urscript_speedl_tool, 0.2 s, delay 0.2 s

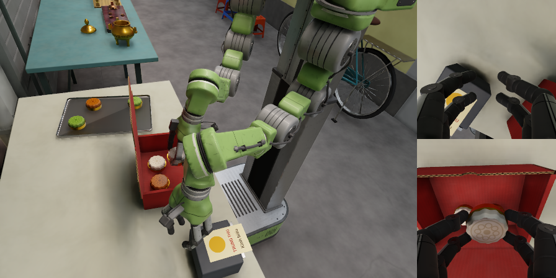R -44 596 536, -25 97 -5, 24 1 -97, 50, tips 19 -32 146, 18 34 146, -18 32 146, -18 -31 146. L -6 584 279, -12 98 -12, -77 -1 64, 30, tips 18 23 147, 18 -23 147, -18 -23 147, -18 23 146. Base. Camera 722, 6 69 72, 100 -9 0

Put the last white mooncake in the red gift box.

speedl(in_tool([0.001, 0.007, -0.001, 0.00, 0.00, 0.00]), a=5) # right
rq_move(184) # right
set_thumb([0.000, 0.000, 0.000]) # right
set_index([0.000, 0.000, 0.000]) # right
set_middle([0.000, 0.000, 0.000]) # right
set_ring([0.000, 0.000, 0.000]) # right
speedl(in_tool([0.000, 0.000, 0.000, 0.00, 0.00, 0.00]), a=5) # left
rq_move(194) # left
set_thumb([0.000, 0.000, 0.000]) # left
set_index([0.000, 0.000, 0.000]) # left
set_middle([0.000, 0.000, 0.000]) # left
set_ring([0.000, 0.000, 0.000]) # left
set_base([0.000, 0.000, 0.00])
